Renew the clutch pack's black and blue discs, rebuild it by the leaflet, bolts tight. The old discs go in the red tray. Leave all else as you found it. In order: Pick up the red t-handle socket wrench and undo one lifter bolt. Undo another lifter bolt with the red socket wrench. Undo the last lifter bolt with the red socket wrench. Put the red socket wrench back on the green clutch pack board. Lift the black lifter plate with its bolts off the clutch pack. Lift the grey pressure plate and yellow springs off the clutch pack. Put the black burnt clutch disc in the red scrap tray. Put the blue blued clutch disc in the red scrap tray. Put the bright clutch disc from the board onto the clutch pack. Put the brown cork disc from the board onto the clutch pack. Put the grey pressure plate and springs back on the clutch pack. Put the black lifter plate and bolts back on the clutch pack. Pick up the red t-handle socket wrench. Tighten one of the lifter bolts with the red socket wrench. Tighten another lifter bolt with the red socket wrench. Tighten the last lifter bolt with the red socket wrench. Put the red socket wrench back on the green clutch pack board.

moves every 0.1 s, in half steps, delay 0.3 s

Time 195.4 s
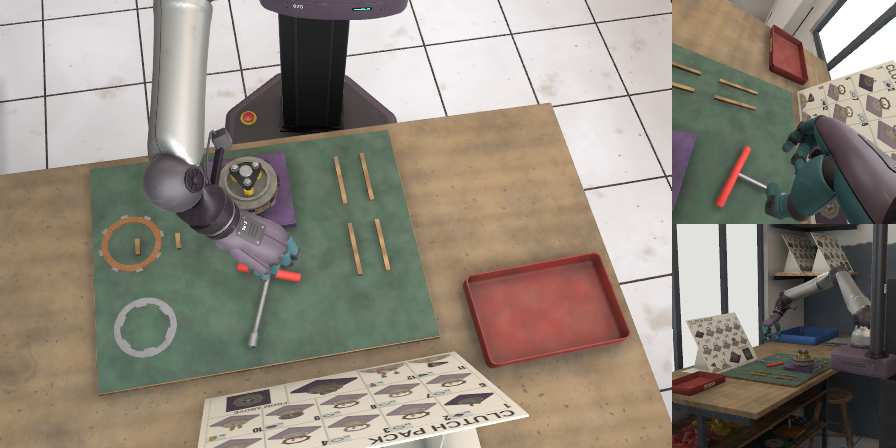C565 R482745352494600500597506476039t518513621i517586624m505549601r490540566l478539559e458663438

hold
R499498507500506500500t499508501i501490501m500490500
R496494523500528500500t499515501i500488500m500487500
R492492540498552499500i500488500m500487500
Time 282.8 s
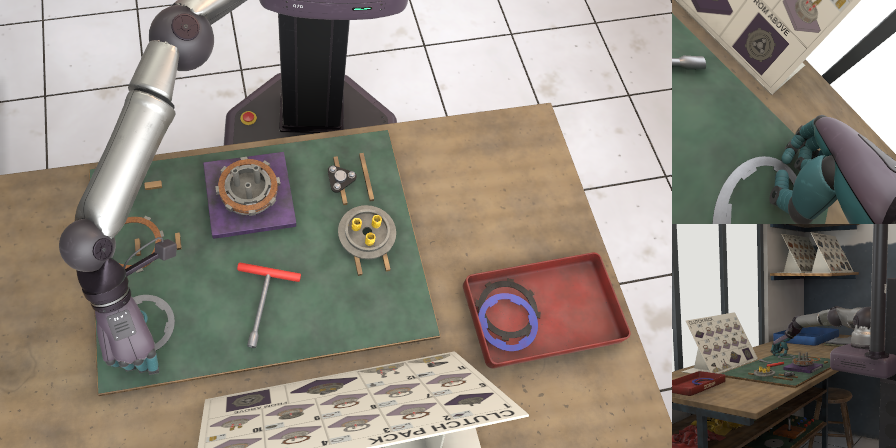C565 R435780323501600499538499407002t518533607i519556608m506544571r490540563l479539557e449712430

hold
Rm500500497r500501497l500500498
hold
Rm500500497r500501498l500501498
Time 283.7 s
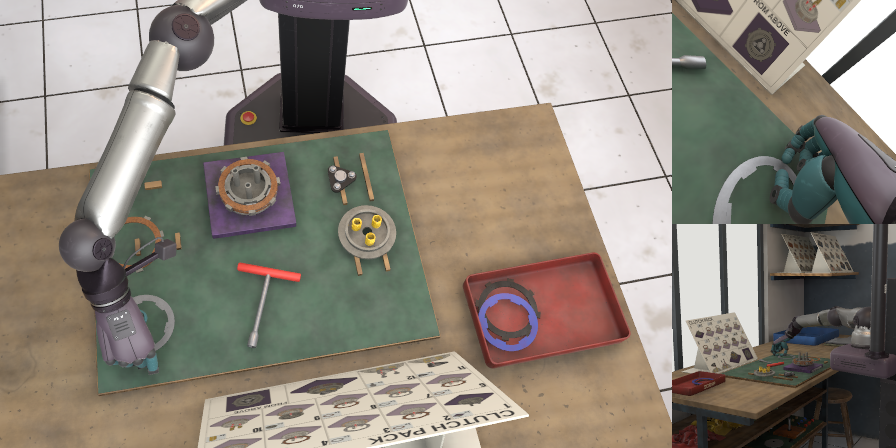C565 R435780323501600499538499407002t518533607i518557608m506544563r490541557l479540551e449712430

R502496501i502492495r500502499l500501500
R503496503
hold
R503492503
R500488503
R500482503
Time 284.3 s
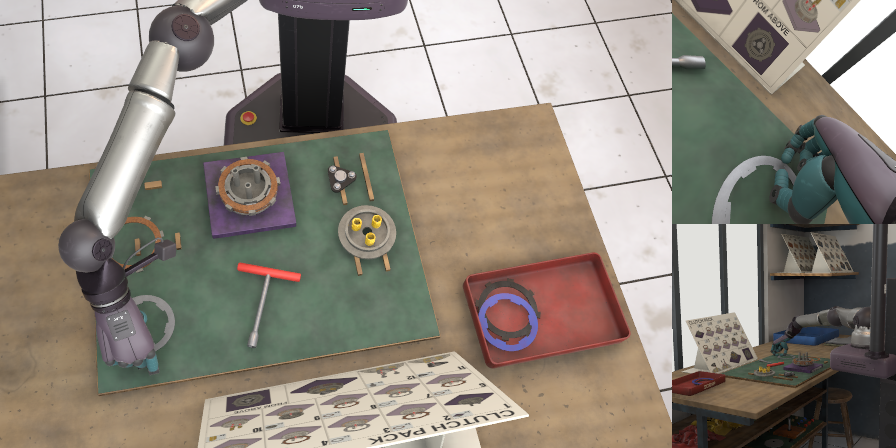C565 R435780323501600500538499407002t518533607i519557608m506545563r490543556l478542551e449712430

R500480503
R502478504
R502476504
hold
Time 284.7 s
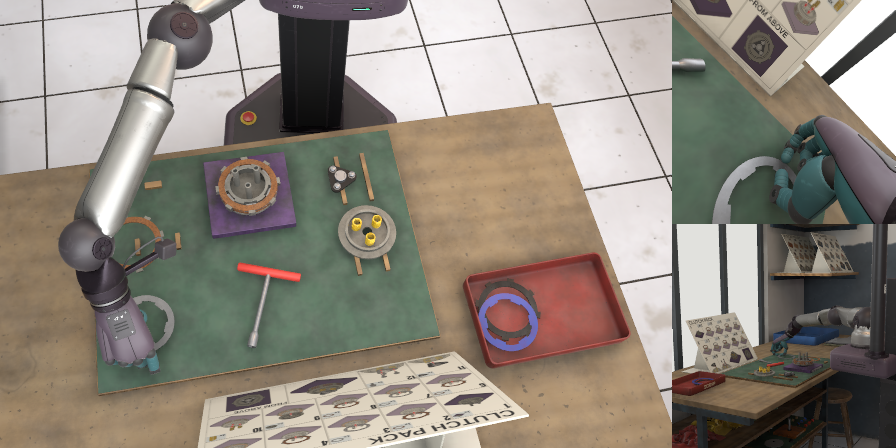C565 R435779323501600500538499407002t518533607i520556608m506545563r490543556l478542551e448711430

hold
hold
hold
Rt499507495i500493498
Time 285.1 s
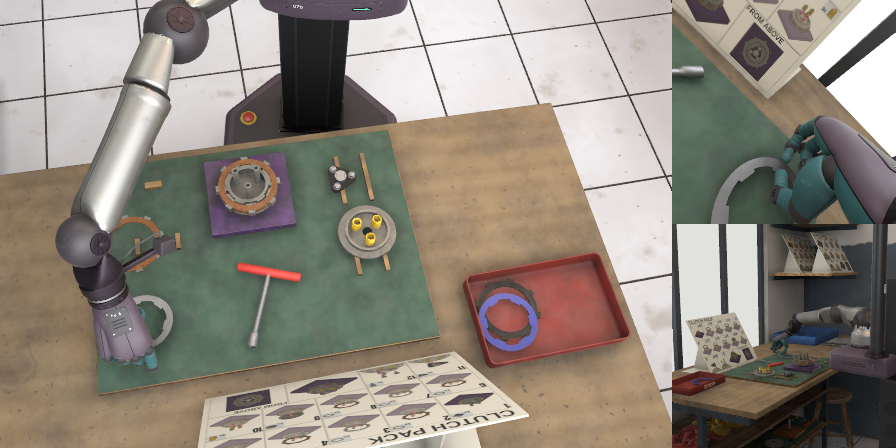C565 R435776323501600499538499407002t518533608i520556607m506545563r490543556l478542551e447709431

Rt499506495i500494498
hold
Ri501494497
Rt500505495
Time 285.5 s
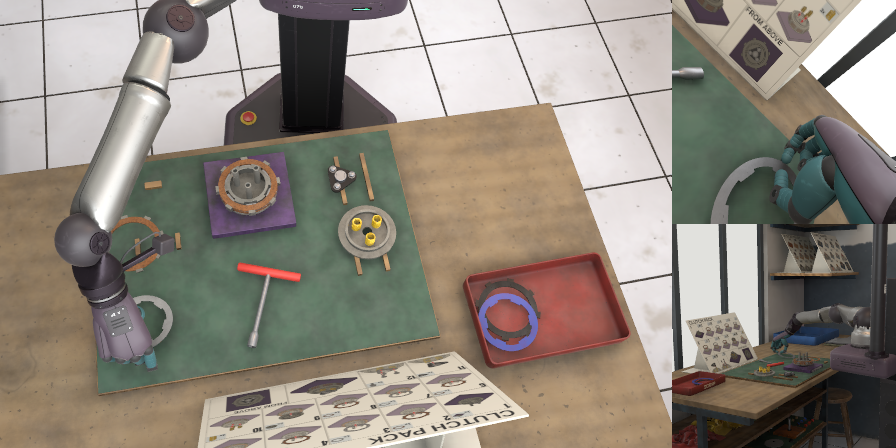C565 R435776323501600500538499407002t518533608i519556608m506545563r490543556l478542551e447709431

hold
hold
R502472501t500505496
R502446501
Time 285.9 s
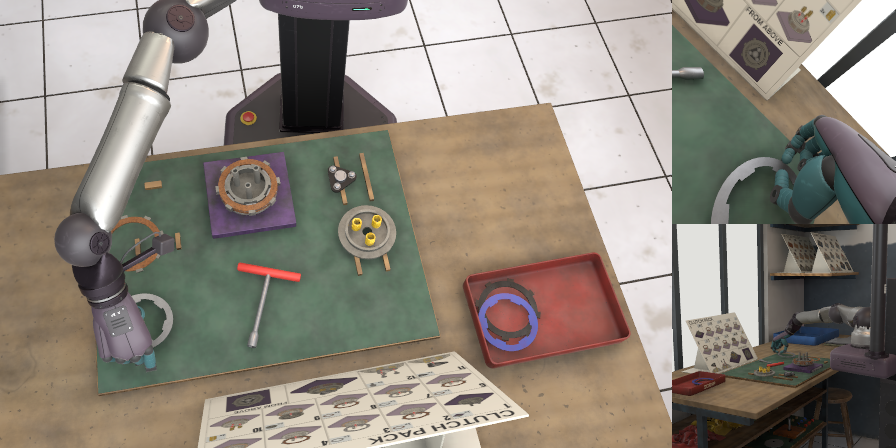C565 R435776323501600500538499407002t518533607i519556608m506545563r490543556l478542551e447709431

R502422501
R503414505
R505414509502498501500
R510416516502494501500e487454518
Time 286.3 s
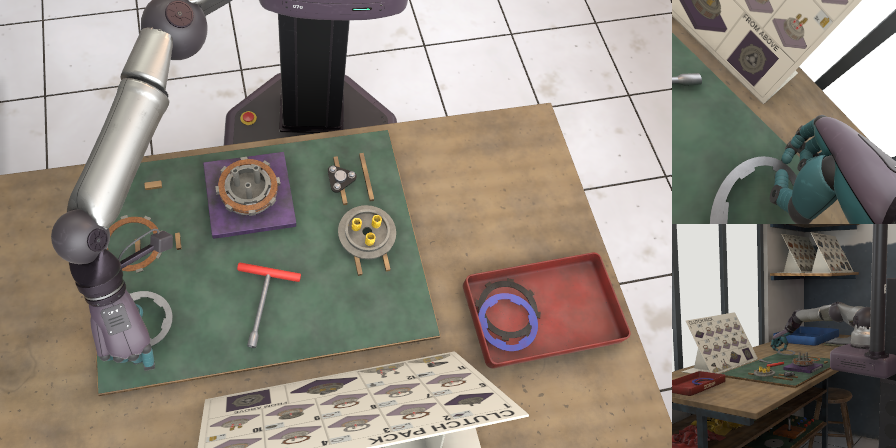C565 R435769323501600499538499407002t518533607i519556608m506545563r490543556l478542551e446705431

R521426531502490501500
R534438550500484500500
R547458568503478500500
R554476579503472500500
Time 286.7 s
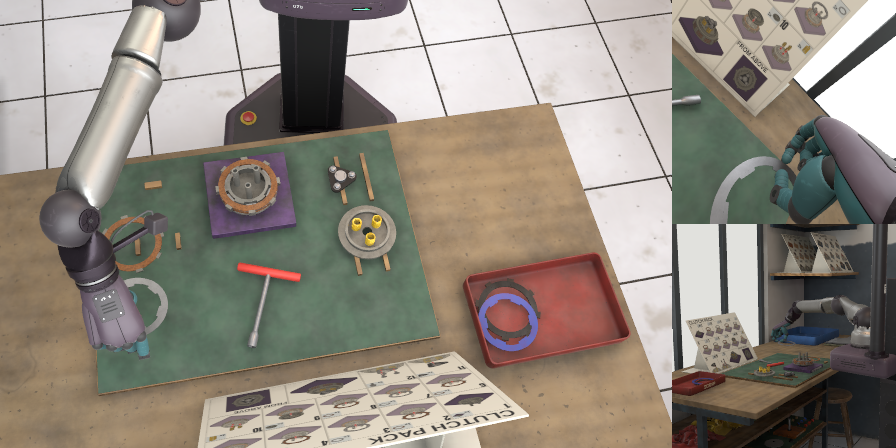C565 R436758324500600500539500408002t518533607i519556608m506545563r490543556l478542551e445698433

R559488586503470500500t499505496i501495498
R560496587503470500500
R560496587504470498500
R560498587504470498500e467482555
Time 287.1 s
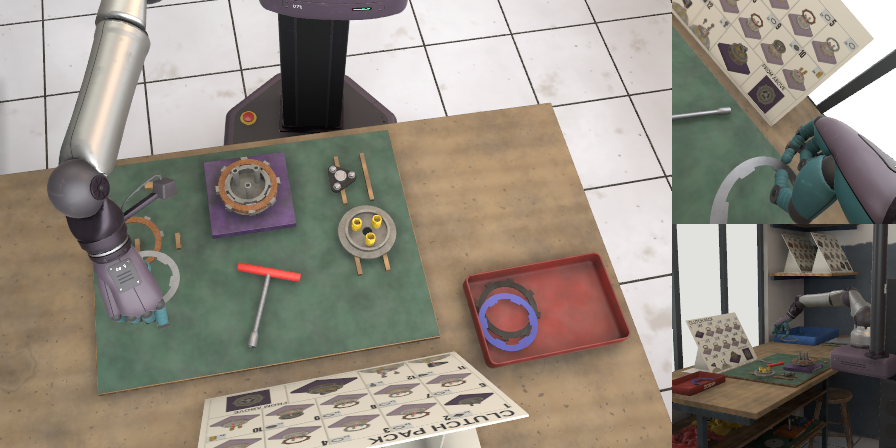C565 R444751336500600501552501415002t518533607i519556608m506545563r490543556l478542551e435687445

R560498587504470498500
R560500587503470500500
R560498587503470500500
R561498585503470500500
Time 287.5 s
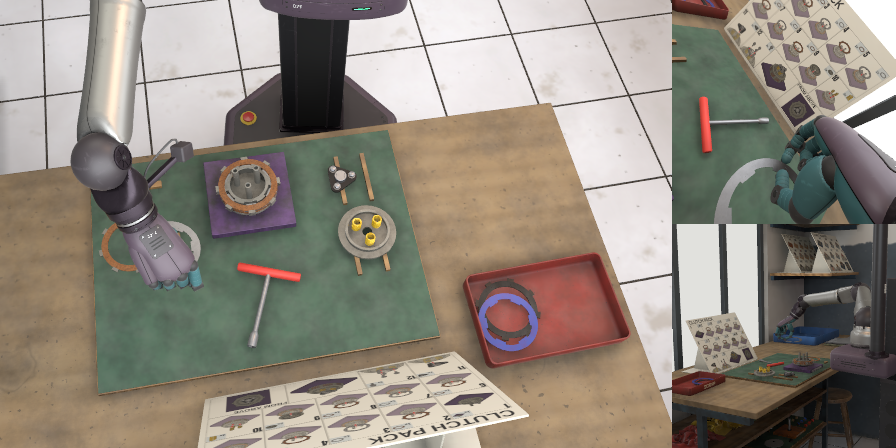C565 R453751348500600502564502423002t517533607i519557608m506545563r490543556l478542551e431684452

R563498587504470498500
R560500587504470498500
R560498587504470498500e483496538
R560498587503470500500e486492538
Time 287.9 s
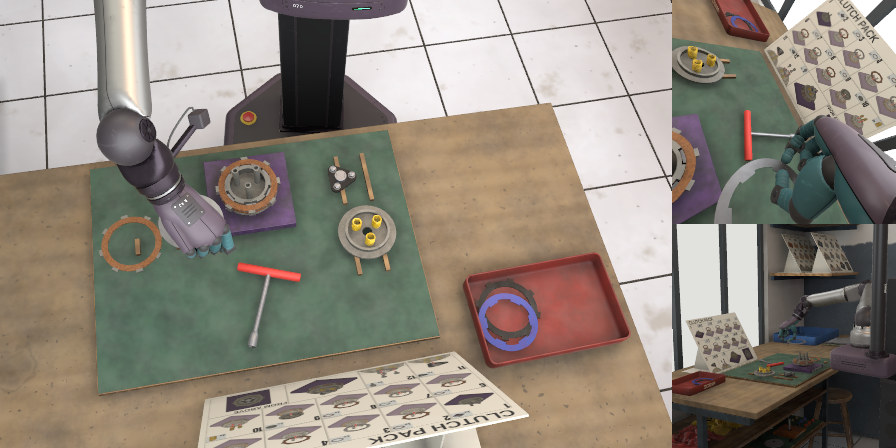C565 R462751362499600503576503435002t517533607i519557608m506545563r490543556l478542551e427680460

R560498587503470500500e487496534
R559498586503470500500e490490534
R557502582503472500500
R553506573503474500500
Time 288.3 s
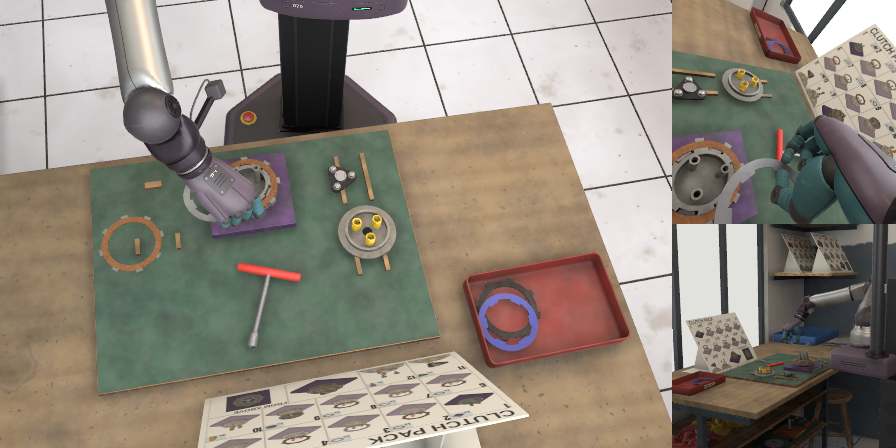C565 R473751378498600505587504451002t517533607i519557608m506545563r490543556l478542551e424678468

R537518552503482500500
R521532531
R510542513501496498500
R505546507
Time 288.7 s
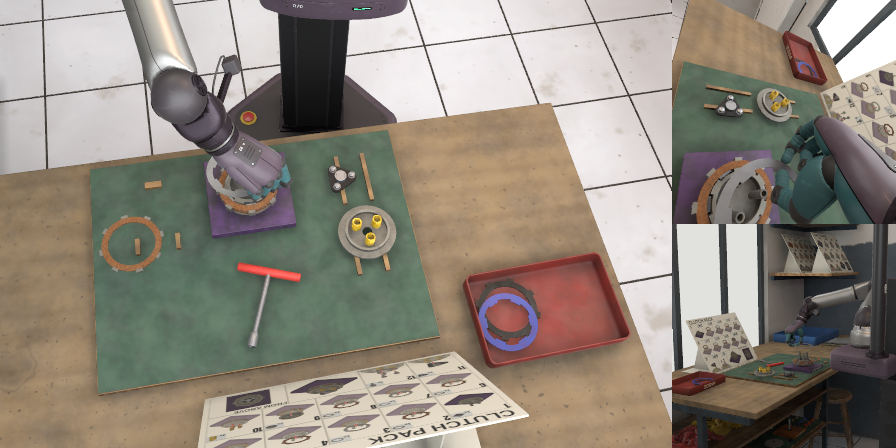C565 R481751389498600505593504463002t517533607i519557608m506545563r490543556l478542551e423677471

R502546504
R500544503
R502530501
R500516500
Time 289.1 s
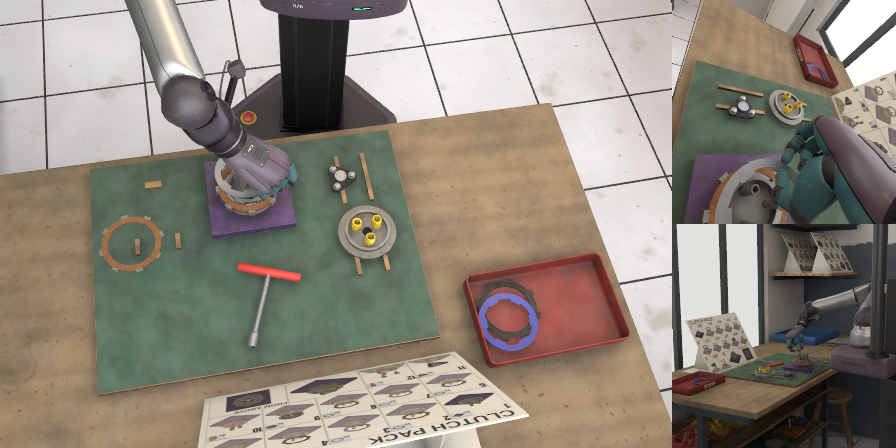C565 R483758391498600506594504466002t517533607i519557608m506545563r490543556l478542551e422679471

hold
R500500503
hold
hold
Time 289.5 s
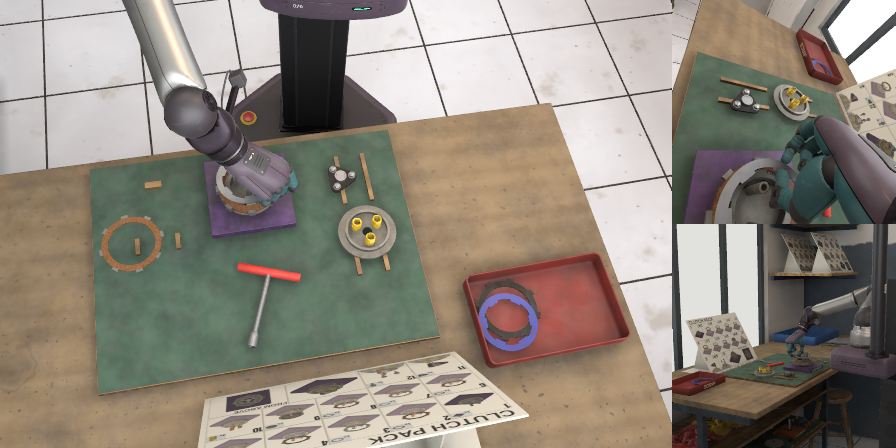C565 R483763391498600506594504466002t517533607i519557608m506545563r490543556l478542551e422682470

R500504500497506495500
R498508499495510488500
R498512499495510488500
R500512500
R502512501
R502512501
